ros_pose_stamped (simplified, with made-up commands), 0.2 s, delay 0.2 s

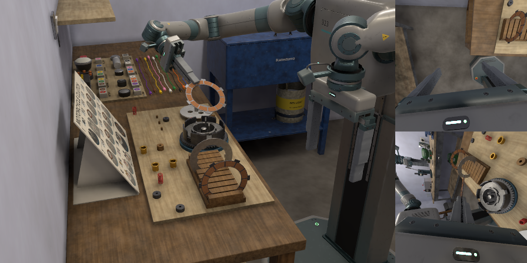R 487 -260 1037, -24 84 -49, 7 -49 -87, 3. L 455 390 1081, 0 0 -100, 0 -100 0, 128. Base. Camera 1021 976 1552, -36 -81 -46, -91 41 -2
right_pose: {position: {x: 0.4866, y: -0.2605, z: 1.0372}, orientation: {x: -0.859, y: -0.091, z: 0.086, w: 0.497}}
right_gripper: {position: 0.0029}
left_pose: {position: {x: 0.4548, y: 0.3905, z: 1.0807}, orientation: {x: 1.000, y: 0.000, z: 0.000, w: 0.001}}
left_gripper: {position: 0.1280}
base: {forward: 0.0000, left: 0.0000, turn_left: 0.000}

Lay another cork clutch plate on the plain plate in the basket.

right_pose: {position: {x: 0.4857, y: -0.2958, z: 0.9459}, orientation: {x: -0.789, y: -0.132, z: 0.106, w: 0.591}}
right_gripper: {position: 0.0001}
left_pose: {position: {x: 0.4551, y: 0.3903, z: 1.0807}, orientation: {x: 1.000, y: 0.001, z: 0.000, w: 0.000}}
base: {forward: 0.0001, left: 0.0001, turn_left: 0.000}
